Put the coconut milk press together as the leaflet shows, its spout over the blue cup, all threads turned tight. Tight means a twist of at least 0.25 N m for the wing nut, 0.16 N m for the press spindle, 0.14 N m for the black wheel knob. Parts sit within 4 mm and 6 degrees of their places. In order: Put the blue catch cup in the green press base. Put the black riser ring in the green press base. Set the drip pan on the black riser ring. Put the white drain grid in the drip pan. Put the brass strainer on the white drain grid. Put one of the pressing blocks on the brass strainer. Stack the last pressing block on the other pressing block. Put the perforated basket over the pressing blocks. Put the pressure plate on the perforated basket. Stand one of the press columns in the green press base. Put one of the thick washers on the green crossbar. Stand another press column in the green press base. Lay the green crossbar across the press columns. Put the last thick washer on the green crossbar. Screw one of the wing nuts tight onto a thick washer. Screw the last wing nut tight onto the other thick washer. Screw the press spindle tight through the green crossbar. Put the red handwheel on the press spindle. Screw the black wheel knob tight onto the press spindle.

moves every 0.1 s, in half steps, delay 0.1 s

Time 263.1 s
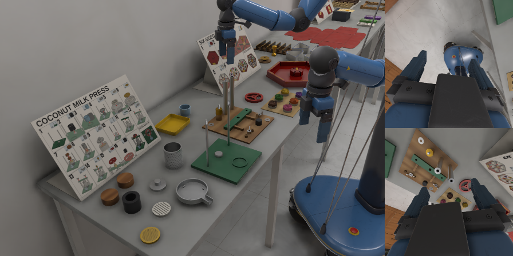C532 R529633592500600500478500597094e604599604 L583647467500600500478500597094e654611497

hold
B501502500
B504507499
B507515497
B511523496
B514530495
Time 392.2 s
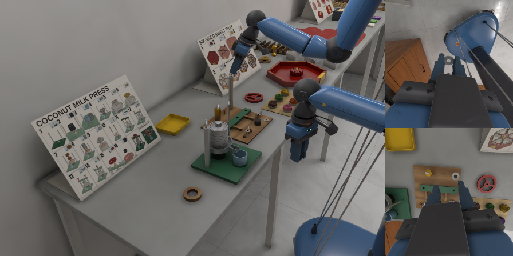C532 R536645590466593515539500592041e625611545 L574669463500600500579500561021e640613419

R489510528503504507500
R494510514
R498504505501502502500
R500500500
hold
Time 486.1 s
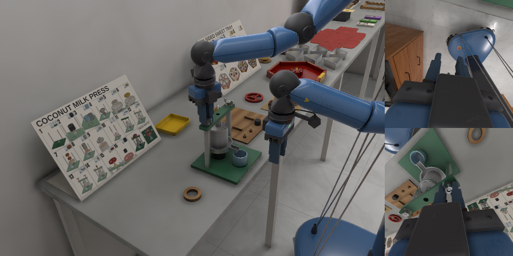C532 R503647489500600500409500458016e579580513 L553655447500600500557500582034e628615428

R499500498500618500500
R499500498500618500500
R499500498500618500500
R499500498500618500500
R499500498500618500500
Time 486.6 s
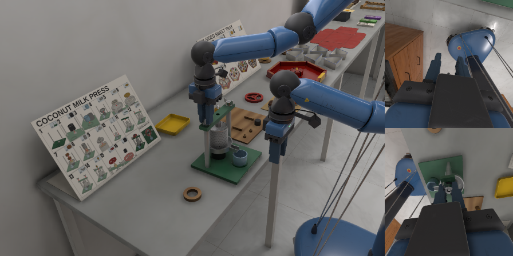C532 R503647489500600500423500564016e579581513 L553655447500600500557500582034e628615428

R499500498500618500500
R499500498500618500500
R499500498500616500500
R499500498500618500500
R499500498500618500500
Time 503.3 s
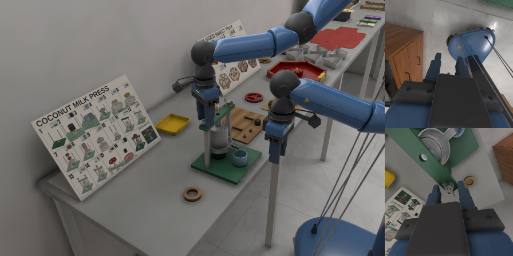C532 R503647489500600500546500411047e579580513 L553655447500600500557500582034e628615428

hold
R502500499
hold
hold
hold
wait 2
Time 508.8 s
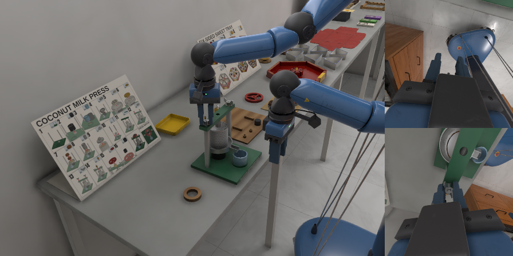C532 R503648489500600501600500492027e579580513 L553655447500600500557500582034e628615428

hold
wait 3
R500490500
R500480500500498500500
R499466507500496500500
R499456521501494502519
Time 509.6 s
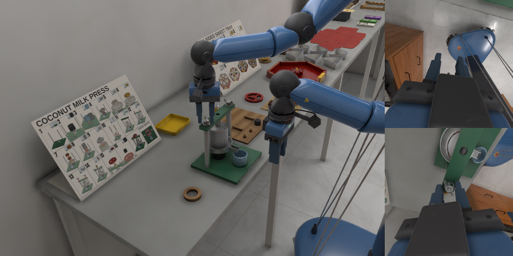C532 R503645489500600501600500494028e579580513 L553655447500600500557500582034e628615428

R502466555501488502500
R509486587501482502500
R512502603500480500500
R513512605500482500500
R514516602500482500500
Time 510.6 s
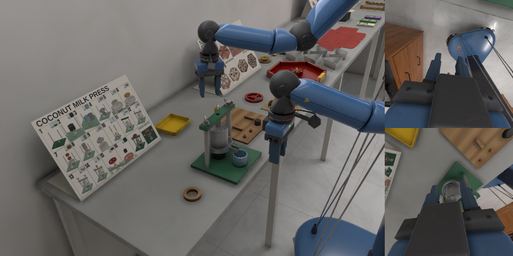C532 R508644534498600500597502524047e589594534 L553655447500600500557500582034e628615428

R521518599500482500500
R523518598499482498500
R520516588501484497500
R517512576502486499500
R514510562502488499500
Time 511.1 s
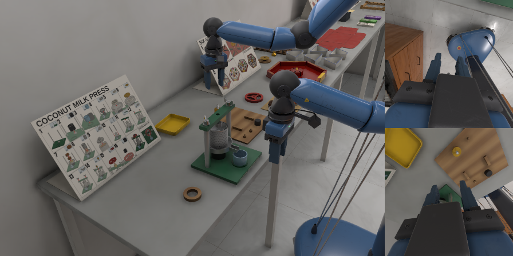C532 R514649561500600499592501540047e592596545 L553655447500600500557500582034e628615428

R512508548500492500500
R507504532500494500500
R505502520
R503500510
hold
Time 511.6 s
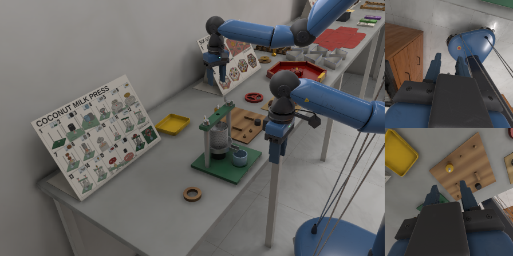C532 R517651573500600500588500547047e593596550 L553655447500600500557500582034e628615428

hold
hold
hold
R500504500 L500504500
R500518500e500516500 L500516500e500518500
R500534500e500536500 L500532500e500536500
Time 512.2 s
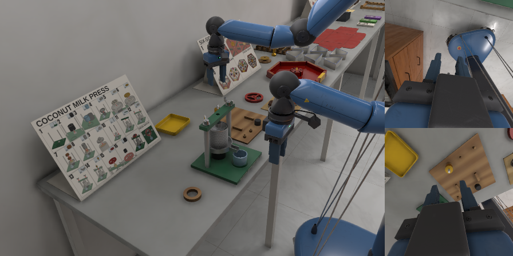C532 R517652573500600500588500547047e593596550 L553656447500600500557500582034e628615428

R500544500e500544500 L500546500e500544500
R500548500e500542500 L500550500e502542499
R500548500e500542500 L500548500e502540499
R500542500e500540500 L502542499e500540500
R500530500e500540500 L502530499e498540501
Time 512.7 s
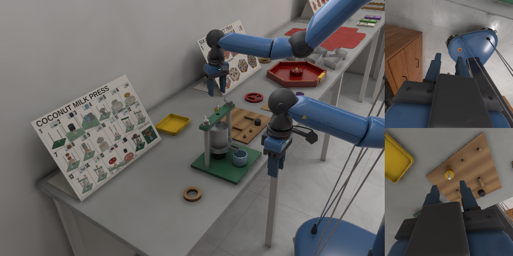C532 R517665573500600500588500547047e593606550 L553669447500600500557500582034e629625428

R502514499e500530500 L500514500e496530502
hold
hold
hold
hold
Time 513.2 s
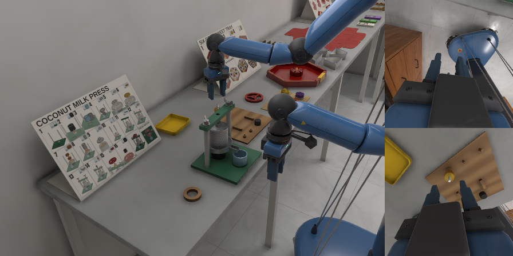C532 R517667573500600500588500547047e593613550 L553671447500600500557500582034e628632428

R500516500
R502532499
R504548498
R504560498
R502562499
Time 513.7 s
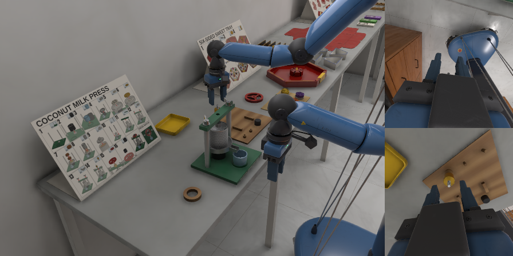C532 R517676573500600500588500547047e594613550 L553672447500600500557500582034e628631428

R500552500
R500536500
R500522500
R500510500
hold
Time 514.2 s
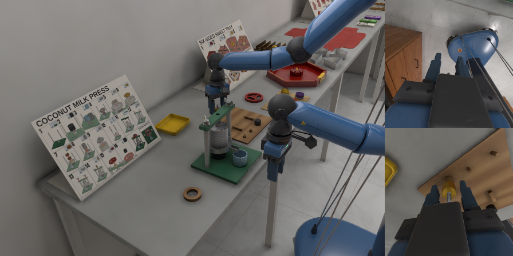C532 R517687573500600500588500547047e592612551 L553672447500600500557500582034e628631428

hold
R500500500500500500469
hold
hold
hold
hold
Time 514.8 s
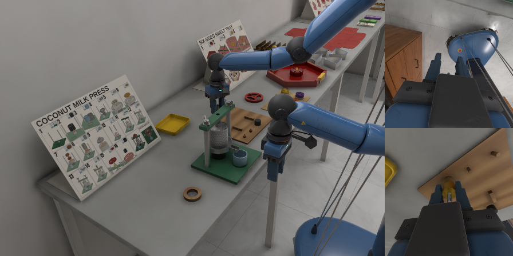C532 R517687573500600500588500547029e592611551 L553672447500600500557500582034e628631428

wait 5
R502494499 L502496499
R502482499e502484499 L502482499e502482499
R500464500e500464500 L500466500e500464500
R500452500e500456500 L500454500e498456501
R502448499e504460498 L502450499e498458501
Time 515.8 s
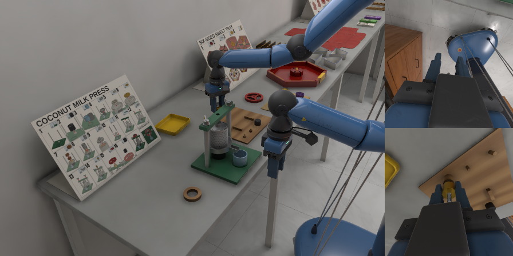C532 R517683573500600500588500547029e592608551 L553667447500600500557500582034e628628428

R502450499e504462498 L502452499e500460500
R500462500e500460500 L502464499e502460499
R500478500e497464499 L500480500e504466498
hold
hold
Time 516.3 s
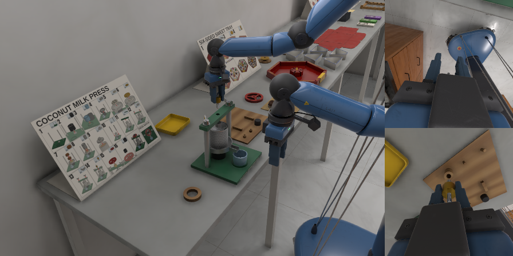C532 R517672573500600500588500547029e592597551 L553657447500600500557500582034e628617428

hold
hold
hold
R499492494500490500500
R498486486500478500500
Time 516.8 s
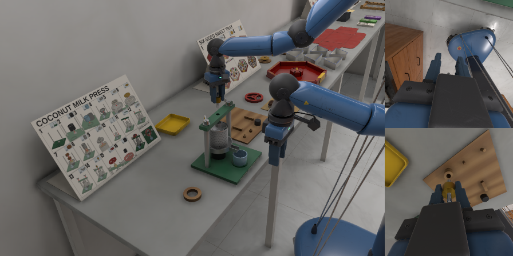C532 R517672573500600500588500548029e592597551 L553657447500600500557500582034e628617428

R496480473500462500500
R495474462502448499500
R493466457502438499500
R492462455500434500500
R493464452500434500500
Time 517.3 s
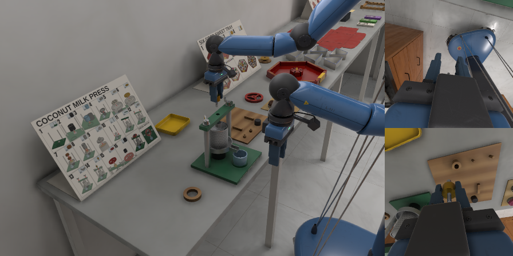C532 R516665564500600501558499582029e593598547 L553657447500600500557500582034e628617428

R494464452499432498500
R493464452499432498500
R492464451500432500500
R492464451500432500500
R494464452500432500500
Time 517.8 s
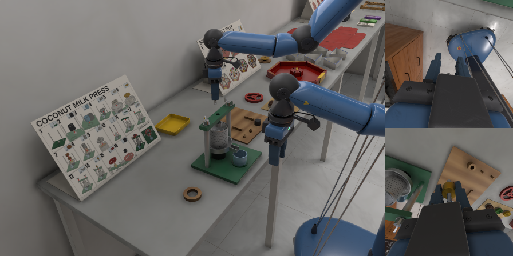C532 R513656550500600501496499600029e593599541 L553657447500600500557500582034e628617428

R494464452500432500500
R494464452501432497500
R494464450501434497500
R494464450500434500500
R495466449500432500500
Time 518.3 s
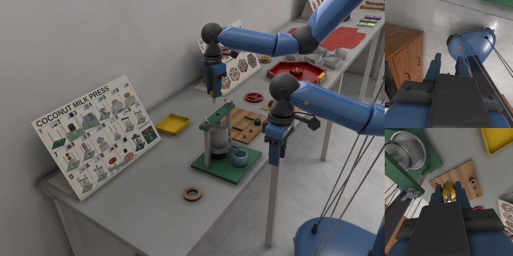C532 R512646536500600502436499577029e591598535 L553657447500600500557500582034e628617428

R497466448500432500500
R499466447499432498500
R501468446499432498500
R502470444500432500500
R505472442498432501500
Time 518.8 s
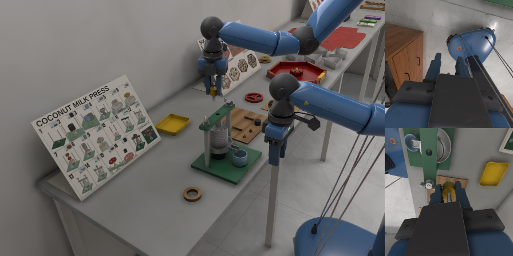C532 R511637522500600501402500522029e589596529 L553657447500600500557500582034e628617428

R507474446498432501500
R509480449500434500500
R509486454500438500500
R507490463500444500500
R506496475500454500500
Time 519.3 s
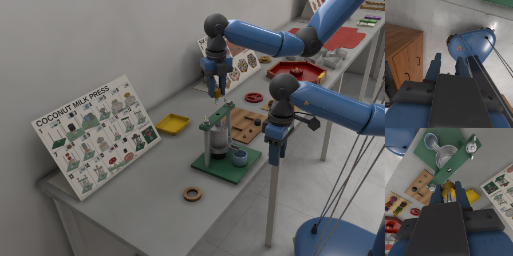C532 R513632508499600501408499461029e589595523 L553657447500600500557500582034e628617428

R505500482499466498500
R504502489499476498500
R502502495500484500500
R502504499
R502506499
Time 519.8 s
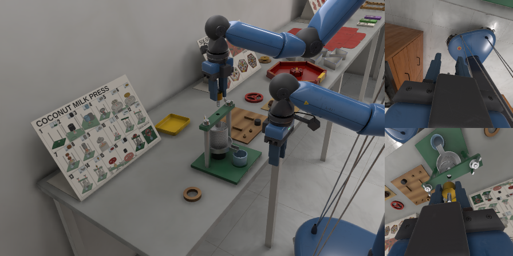C532 R514633504500600501421500439029e589595521 L553657447500600500557500582034e628617428

R500504500
R500502500
hold
hold
hold
R501506502
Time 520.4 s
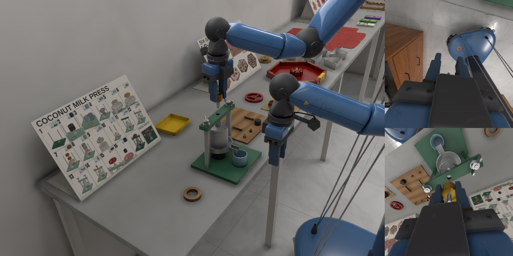C532 R514634504499600501421500439029e590595521 L553657447500600500557500582034e628617428

R501514502
R498518501
R498518501
R498514501
R500510500
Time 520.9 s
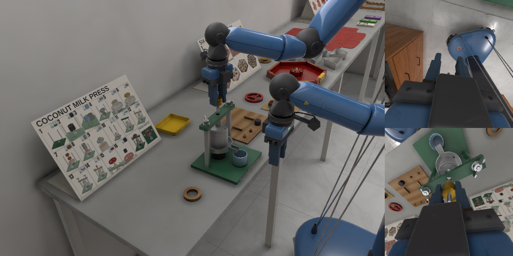C532 R514638504500600501421500439029e590596521 L553657447500600500557500582034e628617428

R500506500
R501504502
R501504502
R500506500
R500506500
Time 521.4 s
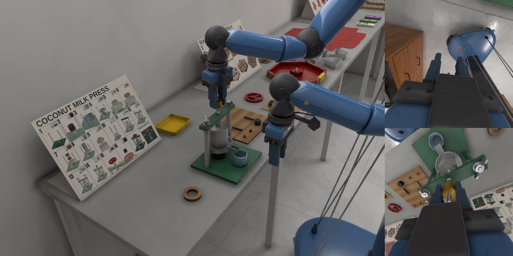C532 R514641505500600501421500439029e591596522 L553657447500600500557500582034e628617428

R502504499
R502502499
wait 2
R500498500
R500500500
R500506500
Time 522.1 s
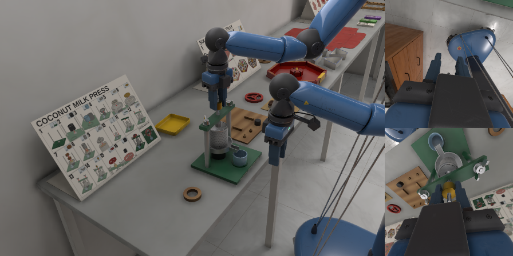C532 R514642504499600501421500439029e591596522 L553657447500600500557500582034e628617428

R500514500
R500514500
R500510500500508500500
R502506499500548500500
R501500502500592500500
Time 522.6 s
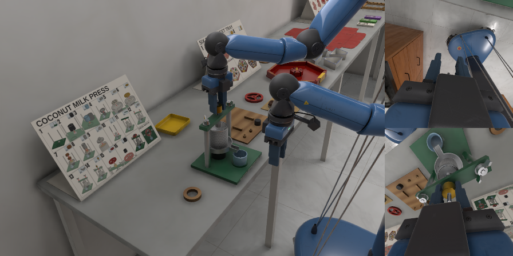C532 R513645504500600500417500445029e591596522 L553657447500600500557500582034e628617428

R501500502500612500500
R501500502500616500500
R500500500500616500500
R500500500501616502500 L501498502
R503500501501616502500
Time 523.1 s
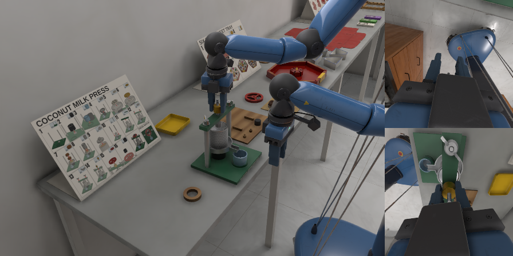C532 R513645504500600500411500546029e591596522 L553657447500600500557500582034e628617428

R503500501501616502500
R503500501501618502500
R503500501501618502500
R503500501501616502500
R503500501501616502500
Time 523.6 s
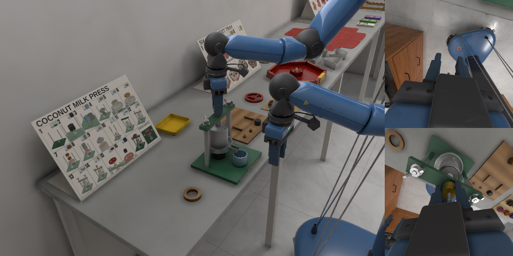C532 R513645504500600500502500600029e591596522 L553657447500600500557500582034e628617428

R502500499501616502500
R502500499501616502500
R502500499501616502500
R503500501500616500500
R503500501500616500500
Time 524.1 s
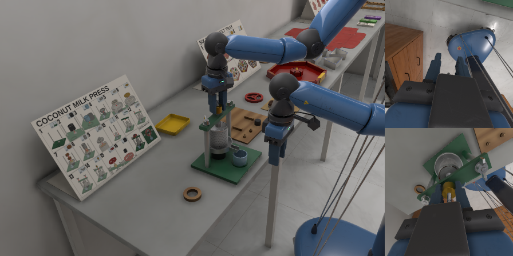C532 R513645504500600500590500543029e591596522 L553657447500600500557500582034e628617428

R502498499502616499500
R502498499500616500500
R502498499500616500500
R502498499500616500500
R502500499500610500510
